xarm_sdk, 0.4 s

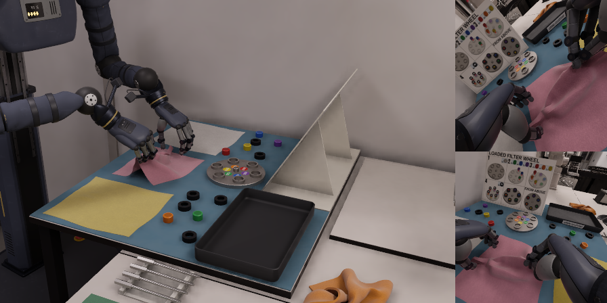R 441 52 70, -8 46 -88, 99 16 0, 0, tips 13 52 119, 22 47 123, 3 57 125, -13 48 122, -28 50 109. L 420 188 28, 0 -2 -100, -100 -9 1, 55, tips 15 -12 124, 21 -82 125, 4 -82 125, -12 -82 122, -27 -84 109. Base. Camera 1355 -915 670, -50 76 -41, 83 56 2
right.set_servo_cartesian([441.4, 52.5, 70.1, -179.8, -28.0, 98.9])
right.set_gripper_position(0)
right.move_thumb(13.3, 52.2, 119.3)
right.move_index(22.1, 46.8, 123.3)
right.move_middle(3.0, 56.6, 125.4)
right.move_ring(-12.7, 48.2, 121.7)
right.move_little(-27.5, 50.2, 109.2)
left.set_servo_cartesian([419.8, 187.6, 28.0, 179.7, -1.2, -84.7])
left.set_gripper_position(489)
left.move_thumb(15.1, -12.0, 124.2)
left.move_index(21.2, -82.2, 125.2)
left.move_middle(3.8, -82.3, 125.2)
left.move_ring(-12.4, -82.5, 121.7)
left.move_little(-27.5, -84.3, 109.2)
base.move(0.0, 0.0, 0.0)

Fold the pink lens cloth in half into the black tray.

right.move_thumb(19.2, 71.4, 107.1)
right.move_index(19.3, 34.2, 115.5)
right.move_middle(4.5, 45.4, 120.2)
right.move_ring(-12.7, 48.1, 121.7)
right.move_little(-27.4, 50.1, 109.2)
left.set_servo_cartesian([419.4, 188.0, 16.6, 179.5, -0.1, -84.7])
left.set_gripper_position(490)
left.move_thumb(14.5, -11.9, 124.1)
left.move_index(21.2, -82.0, 125.2)
left.move_middle(3.1, -82.4, 125.0)
left.move_ring(-12.7, -82.8, 121.2)
left.move_little(-27.4, -84.3, 109.1)
